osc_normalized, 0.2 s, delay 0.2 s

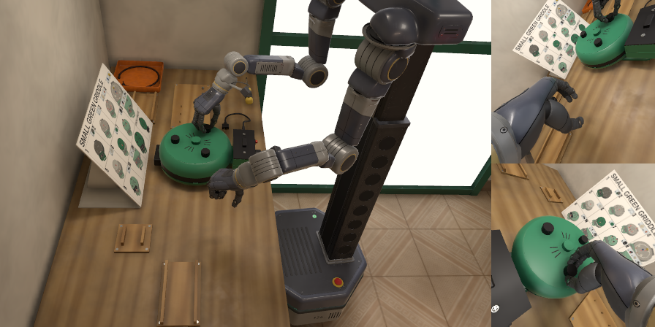R 469 -88 124, 0 0 -100, 90 44 0, 20, tips 14 30 124, 24 65 125, 6 65 125, -10 43 56, -22 42 51. L 456 279 163, 0 0 -100, -72 70 0, 41, tips 15 -19 125, 24 -74 125, 6 -75 125, -10 -40 66, -21 -39 59. Base. Camera 612 1087 1092, -17 -70 -69, -98 17 8

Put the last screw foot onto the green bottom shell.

[0.004, 0.003, 0.000, -0.010, 0.002, -0.550, 0.90, 0.000, 0.000, 0.000, 0.000, -0.006, -0.001, 0.000, -0.009, -0.002, 0.000, 0.000, 0.000, 0.000, 0.000, 0.000, 0.000, 0.000, 0.000, 0.000, 0.000, 0.000, 0.14, 0.000, 0.000, 0.000, 0.000, 0.000, 0.000, 0.000, 0.000, 0.000, 0.000, 0.000, 0.000, 0.000, 0.000, 0.000, 0.000, 0.000, 0.000]
